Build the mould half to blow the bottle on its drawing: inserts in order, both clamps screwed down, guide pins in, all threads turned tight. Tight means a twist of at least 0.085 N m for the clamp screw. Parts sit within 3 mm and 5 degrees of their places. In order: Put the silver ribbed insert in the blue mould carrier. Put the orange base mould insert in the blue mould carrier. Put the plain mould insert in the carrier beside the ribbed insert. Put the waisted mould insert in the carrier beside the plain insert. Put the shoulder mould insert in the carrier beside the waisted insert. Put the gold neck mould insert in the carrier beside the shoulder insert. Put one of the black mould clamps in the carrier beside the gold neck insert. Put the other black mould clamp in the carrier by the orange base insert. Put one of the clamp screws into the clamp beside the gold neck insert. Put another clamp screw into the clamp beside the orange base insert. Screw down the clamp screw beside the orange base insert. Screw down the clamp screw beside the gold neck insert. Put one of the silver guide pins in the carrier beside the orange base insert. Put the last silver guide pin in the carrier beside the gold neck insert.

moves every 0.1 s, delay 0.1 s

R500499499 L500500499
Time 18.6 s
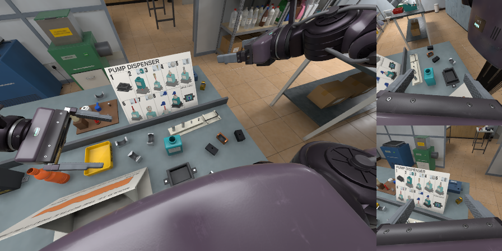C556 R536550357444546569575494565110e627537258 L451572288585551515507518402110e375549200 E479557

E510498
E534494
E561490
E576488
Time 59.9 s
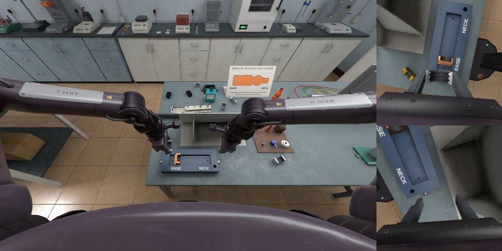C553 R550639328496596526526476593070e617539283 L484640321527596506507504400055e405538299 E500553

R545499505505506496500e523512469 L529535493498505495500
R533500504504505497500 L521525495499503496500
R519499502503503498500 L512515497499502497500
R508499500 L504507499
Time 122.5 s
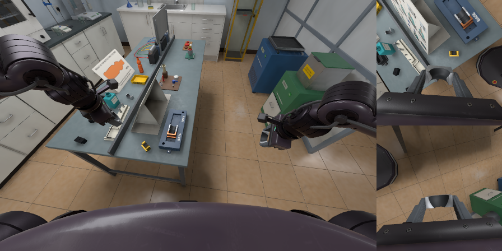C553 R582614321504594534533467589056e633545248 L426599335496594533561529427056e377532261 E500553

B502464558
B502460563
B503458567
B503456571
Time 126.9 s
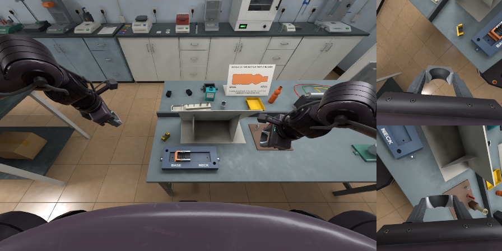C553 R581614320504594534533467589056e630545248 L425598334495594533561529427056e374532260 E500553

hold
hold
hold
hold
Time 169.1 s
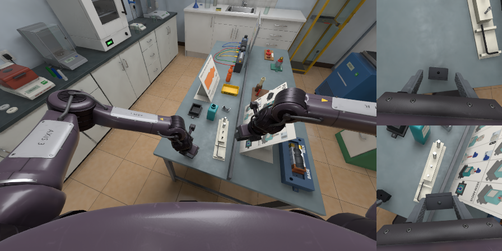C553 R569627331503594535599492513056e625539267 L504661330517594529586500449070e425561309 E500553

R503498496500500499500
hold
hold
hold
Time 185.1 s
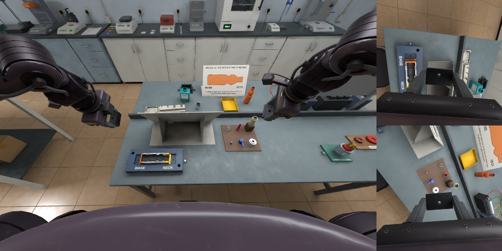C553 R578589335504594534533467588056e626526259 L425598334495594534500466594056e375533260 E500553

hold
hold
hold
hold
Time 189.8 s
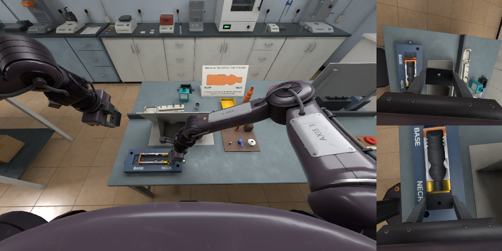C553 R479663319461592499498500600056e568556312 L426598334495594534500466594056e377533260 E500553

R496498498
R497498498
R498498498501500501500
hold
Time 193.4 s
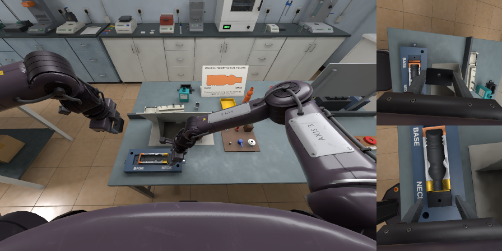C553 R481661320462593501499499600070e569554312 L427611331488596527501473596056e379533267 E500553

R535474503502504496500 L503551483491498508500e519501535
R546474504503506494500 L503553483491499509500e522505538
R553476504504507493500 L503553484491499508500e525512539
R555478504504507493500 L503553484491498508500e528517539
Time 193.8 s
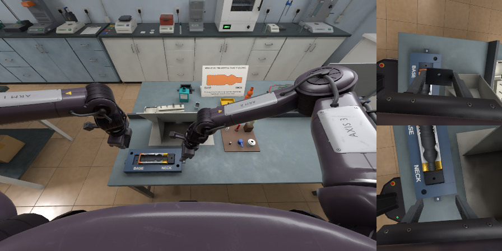C553 R500650321470595508508494599070e583543308 L427636324475596512501488599056e388536283 E500553

R555480505504507493500 L502547485492498507500e528519534
R555483505504507493500 L502539487493499506500
R555485505504507493500e533490479 L501528491495499504500
R555487505505507493500e536498476 L501516494498499502500
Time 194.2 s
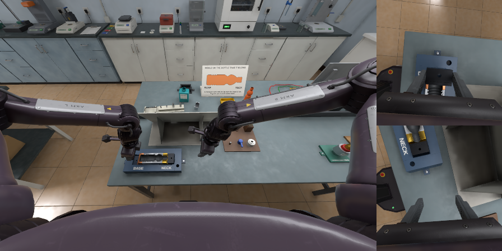C553 R523642324482597517518486597070e599535299 L427655319466594501499499600056e398544295 E500553

R555490505505507493500e535501474 L501506496499500501500
R555492504505507493500e535507471
R555495505505507493500e532510470
R555497505505507494500e530514467
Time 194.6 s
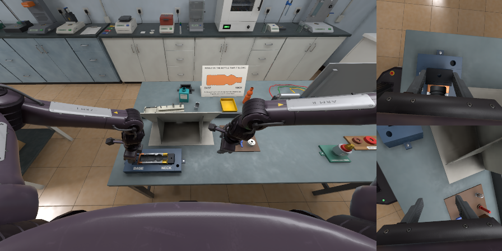C553 R548638327493596526526476594070e615538286 L427657318466594500499500600056e399545296 E500553

R551499505505507494500e526513468
R543501503505506495500e519510473
R531501502504504496500e512508481
R519500501502503497500e507509488
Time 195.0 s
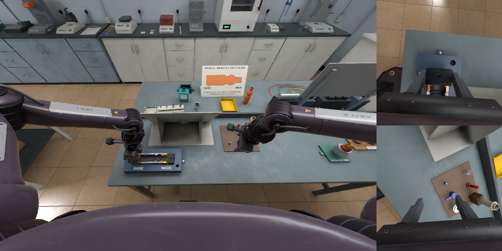C553 R567639329503594533532468589070e624543272 L427657318466594500499500600056e399545296 E500553

R508499500
R503500500
R500500499501500500500
hold
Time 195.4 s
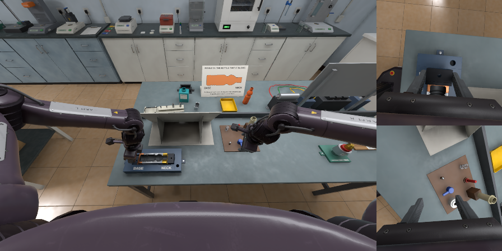C553 R569639329504594534533467588070e626545270 L427657318466594500499500600056e399545296 E500553

hold
R500499499 L499504499
L498509499500500501500
L499511499
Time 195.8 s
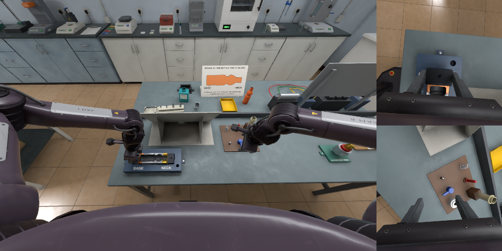C553 R569639329504594534533466588070e626545270 L427660319465594499499500600056e400547297 E500553

L501511500
L503507499
L504502498
L505500499
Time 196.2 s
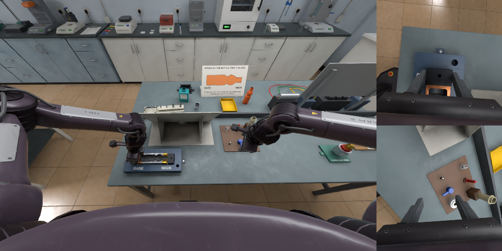C553 R569639329504594534533466588070e626545270 L428663318465594499499500600056e402549298 E500553

L505499499
L505498499
L505498500
hold
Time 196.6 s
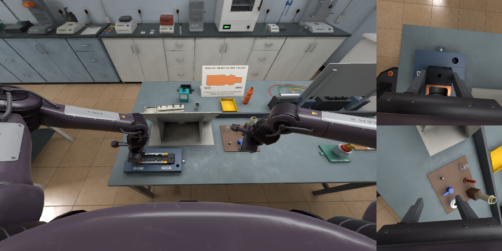C553 R569639329504594534533466588070e626545270 L429664319464593499499500600056e403550299 E500553

hold
L503498499
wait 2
L502498499
L500498499
L499499499
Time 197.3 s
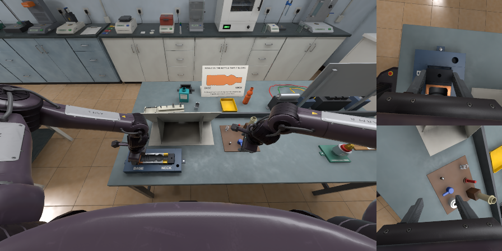C553 R569639329504594534533466588070e626545270 L429664318465594499499500600056e403550299 E500553

L498499499
L498501499
L498503499
L499503499
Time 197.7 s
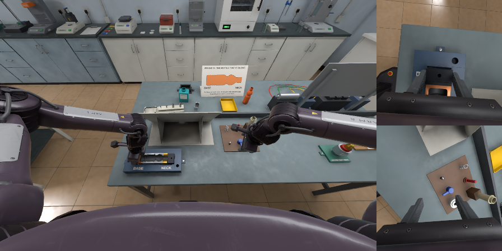C553 R569639329504594534533466588070e626545270 L428665319465594499499500600056e402550299 E500553

L500501499
hold
hold
L500501499
L500504499
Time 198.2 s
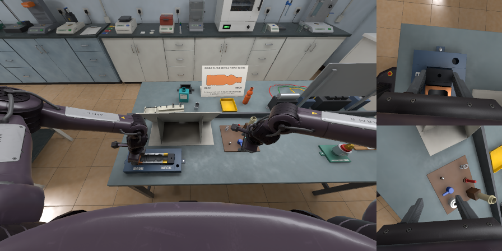C553 R569639329504594534533466588070e626545270 L428666319465594499499500600056e403551299 E500553

L500504499
L500502499
hold
hold
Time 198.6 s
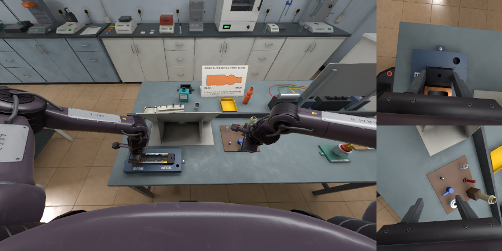C553 R569639329504594534533466588070e626545270 L428668319465594499499500600056e403552299 E500553

hold
hold
L499500499500500500514
hold
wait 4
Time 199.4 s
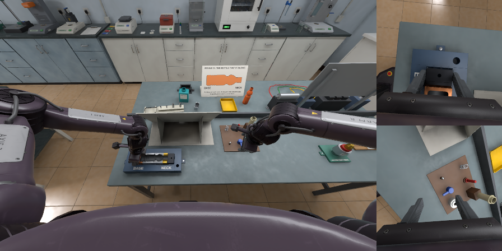C553 R569639329504594534533466588070e626545270 L428668319465594499499500600070e403552299 E500553

R500497499 L500498499
R501492500 L500496498
R502484501 L500491499
R504475501 L500485500501500500500
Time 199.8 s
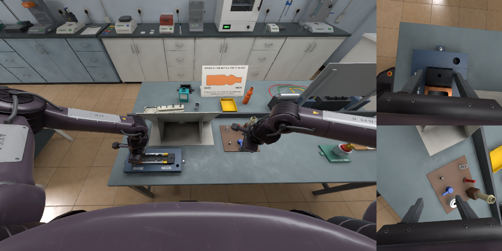C553 R569637330504594534533466588070e626544269 L428667318465594499499500600070e402551299 E500553

R505465503 L500478501502500499500
R507457505 L499470503503500497500e488480490
R508452505 L498461506504500496500
R508450505499500499500 L498455508506501495500
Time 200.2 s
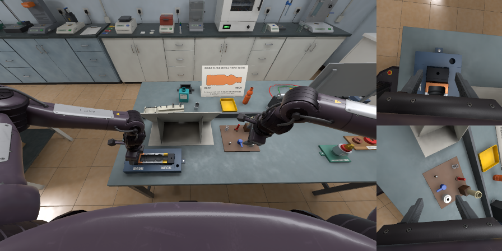C553 R572620332504594534533466588070e628540264 L428655320468595503499497600070e396543294 E500553

R507454505e498482499 L497451510507501493500
R506462504e496478499 L497449511508501493500
R504472503e497482499 L497448511508502493500
R503484501e496488501 L498448511508502493500
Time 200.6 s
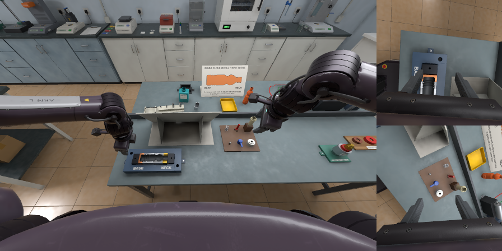C553 R576602334504594534533467588070e627533262 L427633325477596515500485599070e385534279 E500553

R502493500 L497448512508501493500
R501497500 L498448512509501493500
L498452511508502493500
L498460509506502495500
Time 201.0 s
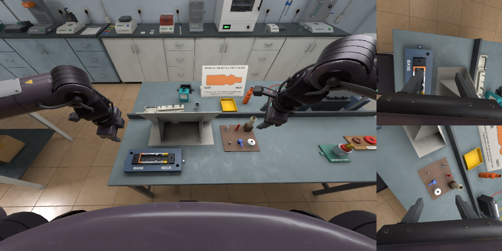C553 R576599335505594534533467589070e627532262 L426610331489595528500472596070e377533265 E500553

L499471507505501496500
L499483504
L500492501501500499500e500496498
L500497500
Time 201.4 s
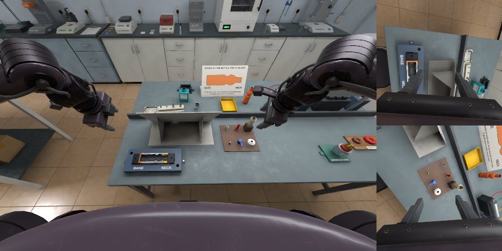C553 R576599335505594534533467589070e627532263 L426599334494594533500467594070e376533261 E500553

L500499499
hold
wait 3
R499499499 L500499499
hold
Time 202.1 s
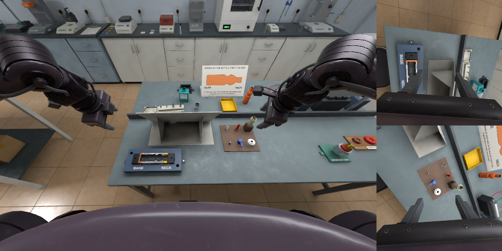C553 R576598335505594534533467588070e627532263 L426598334495594533500466594070e376533261 E500553

R499500498
hold
hold
hold
B499504500
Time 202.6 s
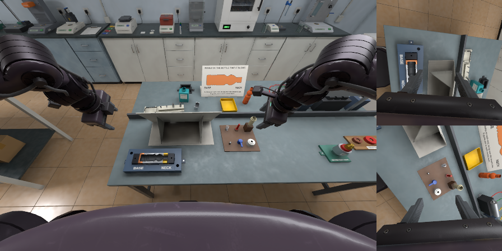C553 R576599335505594534533467588070e627532263 L426598334495594534500466594070e376533261 E500553

B498512500
B497520501
B495527501
B494534501
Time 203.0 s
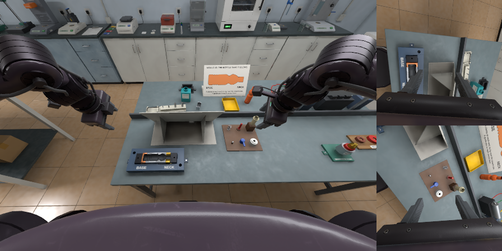C553 R575599334504594533533467589070e625531262 L425598333494594533500466594070e375533260 E500553

B493541501
B492547501
B491551501
B490555502
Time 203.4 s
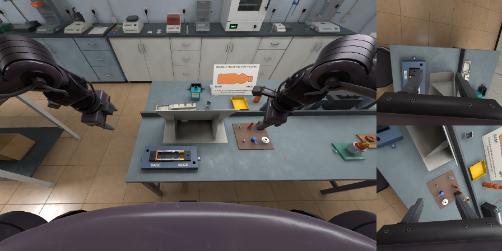C553 R576599335504594534533467589070e626531263 L426598334494594534500466594070e376533261 E500553

R499499499 B489558502
B489561502
B489562501
B489562501
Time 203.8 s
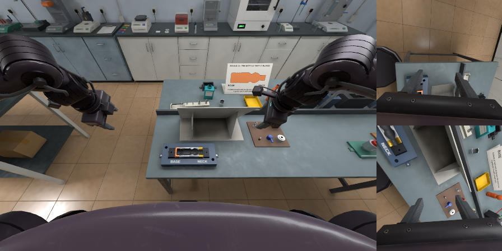C553 R576599335505594534533467588070e627532263 L426598334495594534500466594070e376533261 E500553

B489560502
B490558502
B491555502
B491551501
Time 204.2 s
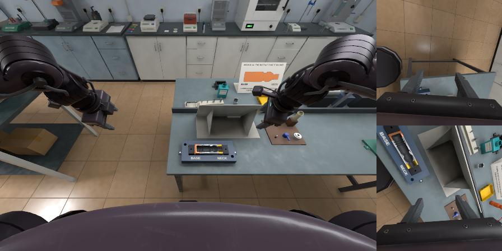C553 R576598335505594534533467588070e627532263 L426598334495594534500466594070e377533261 E500553

B491547501
B493541501
B494534501
B495527501
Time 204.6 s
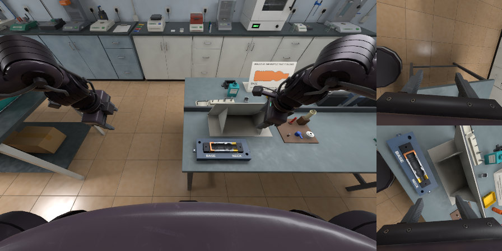C553 R576598335505594534533467588070e628532263 L426599334495594534500466594070e378533261 E500553

B497519501
B498511500
B499505499
B500503496
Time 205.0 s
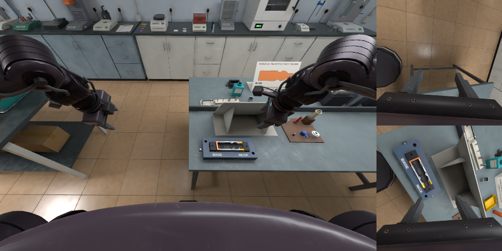C553 R577599335505594534533467589070e628532262 L426599334495594534500466594070e377532261 E500553

B500505490
B500510483
B500515477
B501520470
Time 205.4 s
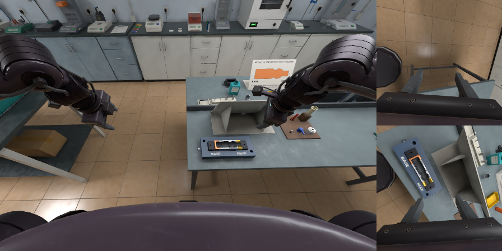C553 R576599335504594533533467589070e626532263 L426598334494594534500466594070e375533261 E500553

B501523464
B501526458
B501530453
B502533447
